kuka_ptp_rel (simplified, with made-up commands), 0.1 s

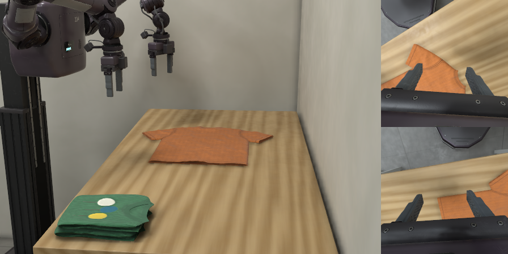R joints 133 44 -120 128 -73 24 164, 378 -168 1037, 0 0 -100, -10 100 0, 83. L joints 141 51 -134 124 -72 24 133, 401 235 1034, 0 0 -100, 39 92 0, 82. Torso joints 736. Base. Camera 1131 -1737 1393, -29 92 -27, 96 29 -1

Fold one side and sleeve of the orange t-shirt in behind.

R: PTP_REL {A1 -1.02, A2 0.11, A3 -0.75, A4 1.11, A5 1.20, A6 -1.93, A7 -0.43}
R: GRIP(78.0)
L: PTP_REL {A1 -1.71, A2 0.01, A3 0.45, A4 1.82, A5 1.04, A6 -1.99, A7 -1.80}
L: GRIP(78.3)
SET_torso({t1 0.8})
